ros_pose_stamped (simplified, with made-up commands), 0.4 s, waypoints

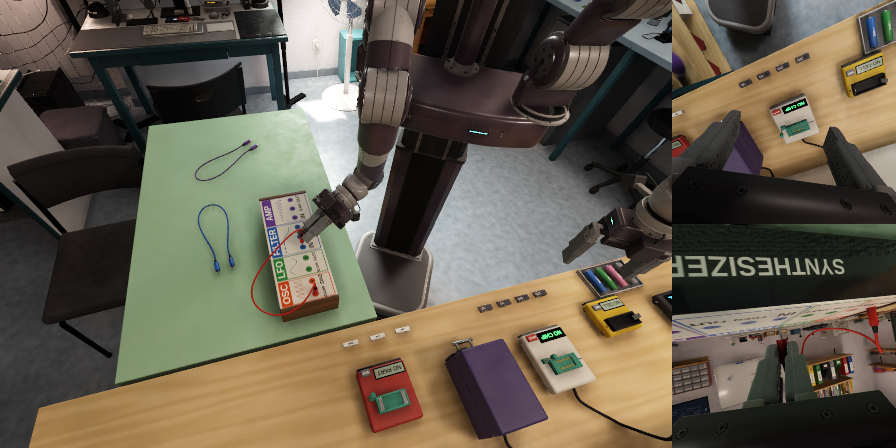R 417 -262 106, 77 -49 -41, 54 84 1, 10. L 390 328 264, 0 0 -100, 0 100 0, 94. Base. Camera 842 -65 765, -59 -16 -79, -32 95 4
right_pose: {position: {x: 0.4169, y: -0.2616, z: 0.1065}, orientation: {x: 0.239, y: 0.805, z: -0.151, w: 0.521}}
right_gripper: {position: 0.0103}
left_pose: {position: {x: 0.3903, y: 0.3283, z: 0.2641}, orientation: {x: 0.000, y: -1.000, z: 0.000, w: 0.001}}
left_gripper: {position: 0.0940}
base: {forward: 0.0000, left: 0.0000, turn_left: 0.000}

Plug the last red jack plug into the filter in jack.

right_pose: {position: {x: 0.4189, y: -0.2598, z: 0.0986}, orientation: {x: 0.239, y: 0.805, z: -0.151, w: 0.521}}
right_gripper: {position: 0.0000}
left_pose: {position: {x: 0.3901, y: 0.3286, z: 0.2641}, orientation: {x: 0.000, y: -1.000, z: 0.000, w: 0.001}}
